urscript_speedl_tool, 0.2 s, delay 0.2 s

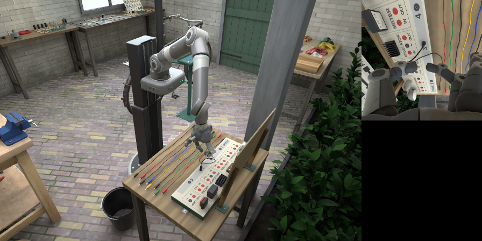R 133 888 922, 13 99 -5, -60 12 79, 18, tips 0 -22 157, 30 117 163, 0 20 160, -30 120 162. Base. Camera 1039, 0 59 81, 100 -1 0

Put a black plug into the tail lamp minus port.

speedl(in_tool([-0.286, 0.011, 0.044, 0.53, -0.35, -0.35]), a=5)
rq_move(219)
set_thumb([0.000, 0.000, 0.000])
set_index([0.000, 0.005, -0.005])
set_middle([0.000, 0.000, 0.000])
set_ring([0.000, 0.005, -0.003])
set_base([0.000, 0.000, 0.00])
